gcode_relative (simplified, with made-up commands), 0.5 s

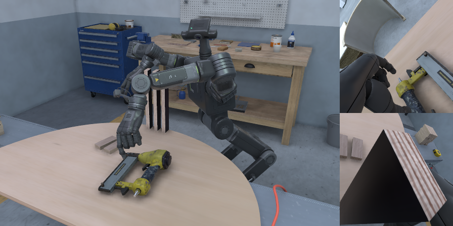R 434 44 183, 0 0 -100, 100 0 0, 96, tips 15 -12 123, 21 106 124, 4 106 125, -13 107 122, -28 104 102. L 556 524 165, -15 7 -99, -74 -67 6, 49, tips 15 -3 124, 15 -91 125, 6 -43 74, -10 -40 66, -22 -39 60. Camera 709 1434 710, -28 -87 -41, -95 31 -1

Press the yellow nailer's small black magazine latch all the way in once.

M2
